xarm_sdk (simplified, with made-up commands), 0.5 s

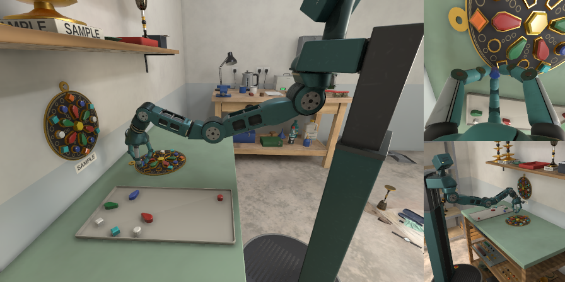R 588 394 53, 0 0 -100, -92 -40 1, 18, tips 0 -17 152, 16 9 152, -15 9 152. Base. Camera -153 714 478, 63 -66 -40, -72 -69 0
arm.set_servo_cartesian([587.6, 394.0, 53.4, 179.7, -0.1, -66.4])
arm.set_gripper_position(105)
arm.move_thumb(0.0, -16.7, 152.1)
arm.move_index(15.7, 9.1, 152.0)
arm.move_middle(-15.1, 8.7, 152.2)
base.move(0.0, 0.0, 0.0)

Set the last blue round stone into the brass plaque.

arm.set_servo_cartesian([624.3, 368.4, 42.5, 180.2, 0.0, -67.4])
arm.set_gripper_position(19)
arm.move_thumb(0.0, -11.7, 150.1)
arm.move_index(9.7, 6.1, 148.9)
arm.move_middle(-8.1, 4.7, 149.2)
base.move(-0.2, 0.0, 0.0)
